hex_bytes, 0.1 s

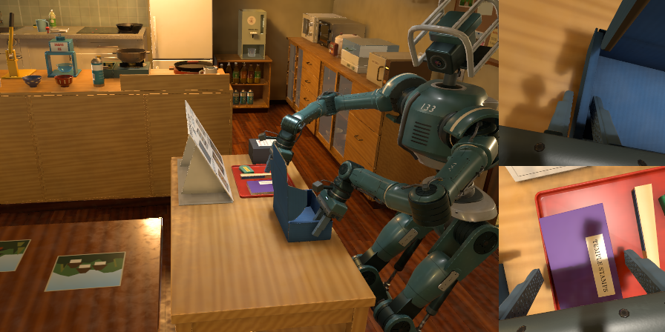R 101 710 1545, -30 95 -6, -21 0 98, 110. L 219 728 1203, -46 89 -8, -17 0 99, 24. Base. Camera 847, 1 40 92, 100 -3 0

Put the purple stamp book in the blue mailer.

7F980580B80080080001184B801721800961801C77800800800
